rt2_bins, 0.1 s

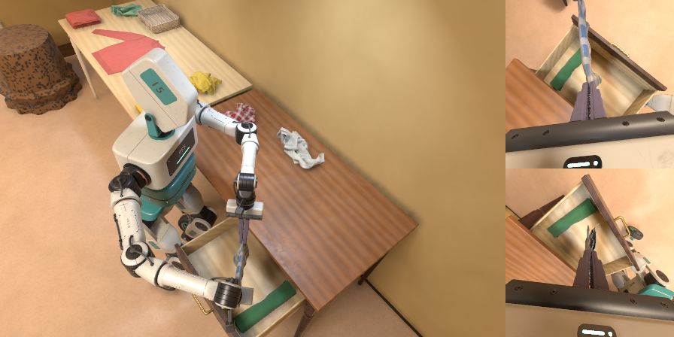R 542 -381 977, -8 34 -94, -96 -27 -1, 3. L 489 -184 976, 10 -32 -94, -96 -27 0, 3. Base. Camera 711 -742 2118, -21 60 -77, 93 37 3

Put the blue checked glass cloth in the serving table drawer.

0 128 129 128 128 128 128 244 128 128 128 128 128 128 255 128 128 120
